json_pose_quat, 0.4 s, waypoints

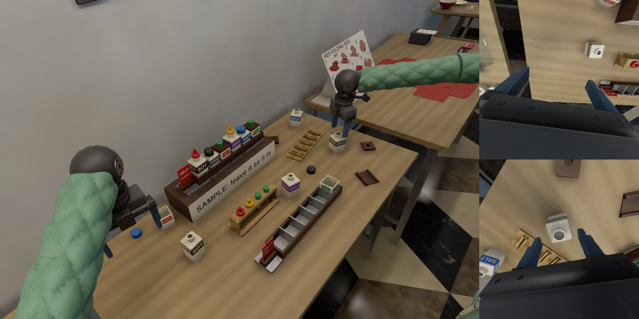R 796 -357 102, 0 0 -100, -94 33 0, 69. L 711 511 266, 0 0 -100, 0 -100 0, 110. Camera 216 522 807, 64 -42 -64, -60 -79 -9
{"right": {"position": [0.796, -0.357, 0.102], "rotation": [0.001, -0.579, 0.816, 0.001], "gripper": 0.069}, "left": {"position": [0.711, 0.511, 0.266], "rotation": [0.000, 1.000, 0.000, -0.001], "gripper": 0.110}}

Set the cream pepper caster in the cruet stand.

{"right": {"position": [0.797, -0.356, 0.058], "rotation": [0.000, -0.586, 0.810, 0.001]}, "left": {"rotation": [0.000, 1.000, 0.001, -0.001]}}
